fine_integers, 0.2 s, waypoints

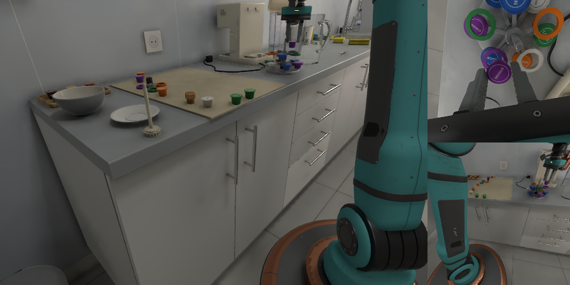R 519 -552 974, 0 1 -100, 91 42 0, 33. Camera 109 511 1085, 55 -69 -47, -79 -61 -3
51864,-55175,97383,-16841,-26491,-75,3287

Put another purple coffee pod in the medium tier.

51294,-55347,97154,-16849,-26471,-32,3158
